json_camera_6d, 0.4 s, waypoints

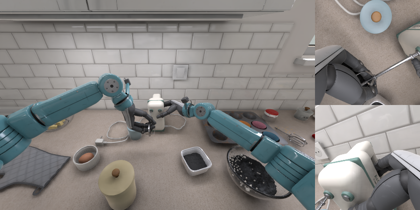R 10 35 617, -89 39 25, 1 -51 86, 69, tips 16 9 126, 20 94 127, 4 93 125. L -21 78 488, 88 32 34, 44 -82 -36, 0, tips 15 -39 123, 21 -54 124, 4 -50 123. Base. Head 0 31. Camera 467, 0 -85 -52
{"right": {"position": [0.010, 0.035, 0.617], "rotation": [-0.465, -0.761, -0.453, 0.008, -0.515, 0.857], "gripper": 0.069, "thumb": [0.016, 0.009, 0.126], "index": [0.020, 0.094, 0.127], "middle": [0.004, 0.093, 0.125]}, "left": {"position": [-0.021, 0.078, 0.488], "rotation": [-0.165, -0.472, 0.866, 0.436, -0.823, -0.365], "gripper": 0.000, "thumb": [0.015, -0.039, 0.123], "index": [0.021, -0.054, 0.124], "middle": [0.004, -0.050, 0.123]}, "base": [0.000, 0.000, 0.000], "head": [0.002, 0.548]}

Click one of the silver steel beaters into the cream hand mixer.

{"right": {"position": [0.007, 0.035, 0.617], "rotation": [-0.470, -0.751, -0.463, -0.003, -0.524, 0.852], "gripper": 0.054, "thumb": [0.017, 0.046, 0.120], "index": [0.020, 0.070, 0.129], "middle": [0.004, 0.082, 0.125]}, "left": {"position": [-0.021, 0.080, 0.480], "rotation": [-0.163, -0.480, 0.862, 0.434, -0.820, -0.374], "gripper": 0.000, "thumb": [0.017, -0.048, 0.120], "index": [0.020, -0.047, 0.122], "middle": [0.004, -0.050, 0.123]}, "base": [0.000, 0.000, 0.000], "head": [0.002, 0.548]}
